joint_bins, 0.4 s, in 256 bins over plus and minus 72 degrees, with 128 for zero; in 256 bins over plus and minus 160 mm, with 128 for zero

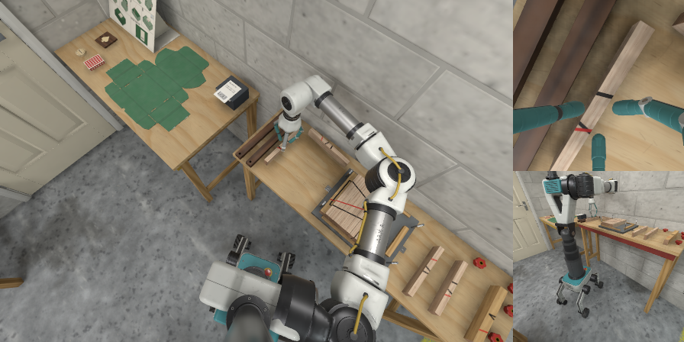R joints 95 12 -90 68 -90 90 -9, 604 66 880, -1 0 -100, -42 -91 0, 34, tips 0 -23 199, 20 12 199, -20 12 199. Torso joints 284. Base. Head 20 69. Camera 112 15 1783, 34 12 -93, 34 -94 0

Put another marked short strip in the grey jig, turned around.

127 128 128 128 128 127 128 50 128 128 128 128 128 128 128 128 128 128 128 128 128 128 128
